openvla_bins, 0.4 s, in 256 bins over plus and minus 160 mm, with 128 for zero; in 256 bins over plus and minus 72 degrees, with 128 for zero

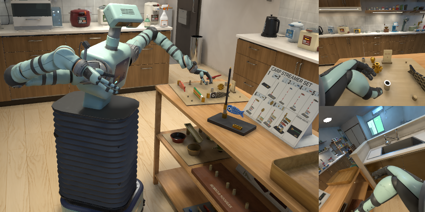R -163 -86 1189, 84 26 48, 28 57 -78, 81, tips 13 -10 103, 18 89 104, 3 90 105. L 315 -152 2121, 39 90 -20, -79 21 -57, 30, tips 13 -18 105, 20 -61 105, 5 -60 105. Base. Camera 732, 3 -92 -39

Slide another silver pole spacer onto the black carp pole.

128 128 128 128 128 128 255 128 128 128 128 128 128 128 128 128 134 139 125 128 128 128 94 128 128 128 128 128 128 128 128 128 128 128 128
